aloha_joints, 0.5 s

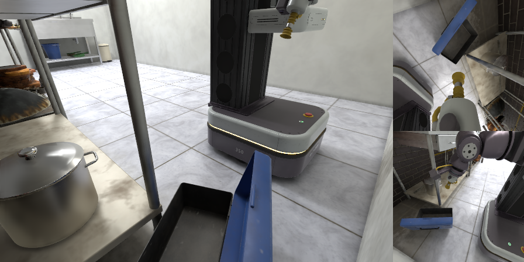R joints 64 86 8 4 -15 -65 127, 255 -521 644, -6 -42 -91, -12 -90 42, 40. Torso joints 356. Camera 451 -1000 669, -63 62 -47, 71 70 -3
[1.115, 1.495, 0.008, 0.004, -0.260, -1.141, 2.224, 1.00, 0.356]

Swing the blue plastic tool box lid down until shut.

[1.098, 1.495, 0.009, 0.005, -0.263, -1.143, 2.235, 1.00, 0.356]
